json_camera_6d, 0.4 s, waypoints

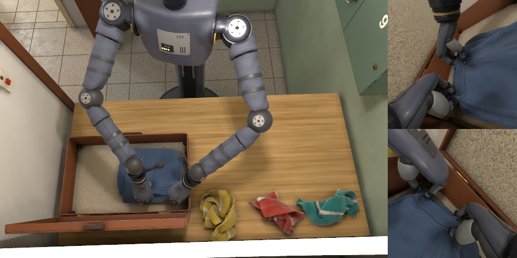R -199 281 1346, -1 22 98, 22 95 -21, 0, tips 18 42 122, 23 57 127, 3 55 127, -13 53 122, -28 84 111. L -78 287 1341, -2 38 93, 82 -53 23, 0, tips 14 -39 121, 23 -51 125, 4 -50 124, -13 -54 122, -29 -55 110. Base. Camera 1402, -2 -35 -94
{"right": {"position": [-0.199, 0.281, 1.346], "rotation": [0.975, -0.215, 0.060, 0.223, 0.951, -0.213], "gripper": 0.000, "thumb": [0.018, 0.042, 0.122], "index": [0.023, 0.057, 0.127], "middle": [0.003, 0.055, 0.127], "ring": [-0.013, 0.053, 0.122], "little": [-0.028, 0.084, 0.111]}, "left": {"position": [-0.078, 0.287, 1.341], "rotation": [-0.576, -0.760, 0.300, 0.817, -0.527, 0.232], "gripper": 0.000, "thumb": [0.014, -0.039, 0.121], "index": [0.023, -0.051, 0.125], "middle": [0.004, -0.050, 0.124], "ring": [-0.013, -0.054, 0.122], "little": [-0.029, -0.055, 0.110]}, "base": [0.000, 0.000, 0.000]}

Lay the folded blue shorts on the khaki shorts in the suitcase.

{"right": {"position": [-0.198, 0.285, 1.344], "rotation": [0.975, -0.217, 0.057, 0.224, 0.948, -0.226], "gripper": 0.052, "thumb": [0.014, 0.014, 0.124], "index": [0.021, 0.079, 0.126], "middle": [0.004, 0.078, 0.125], "ring": [-0.013, 0.078, 0.122], "little": [-0.028, 0.080, 0.109]}, "left": {"position": [-0.077, 0.287, 1.341], "rotation": [-0.577, -0.760, 0.300, 0.817, -0.534, 0.219], "gripper": 0.040, "thumb": [0.015, -0.021, 0.125], "index": [0.020, -0.078, 0.125], "middle": [0.004, -0.073, 0.125], "ring": [-0.012, -0.072, 0.122], "little": [-0.028, -0.074, 0.109]}, "base": [0.000, 0.000, 0.000]}
